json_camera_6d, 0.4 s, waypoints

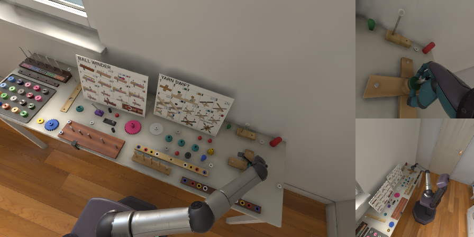R 409 267 1068, -10 50 86, 72 -56 41, 19, tips 17 22 107, 17 69 107, 6 44 71, -10 41 63, -21 39 57. Base. Camera 1058, 10 -50 -86
{"arm": {"position": [0.409, 0.267, 1.068], "rotation": [-0.687, -0.658, 0.307, 0.720, -0.562, 0.406], "gripper": 0.019, "thumb": [0.017, 0.022, 0.107], "index": [0.017, 0.069, 0.107], "middle": [0.006, 0.044, 0.071], "ring": [-0.010, 0.041, 0.063], "little": [-0.021, 0.039, 0.057]}, "base": [0.000, 0.000, 0.000]}

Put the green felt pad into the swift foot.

{"arm": {"position": [0.409, 0.267, 1.068], "rotation": [-0.698, -0.650, 0.301, 0.710, -0.570, 0.414], "gripper": 0.029, "thumb": [0.015, 0.013, 0.109], "index": [0.016, 0.077, 0.108], "middle": [0.006, 0.044, 0.072], "ring": [-0.010, 0.041, 0.063], "little": [-0.021, 0.039, 0.057]}, "base": [0.000, 0.000, 0.000]}
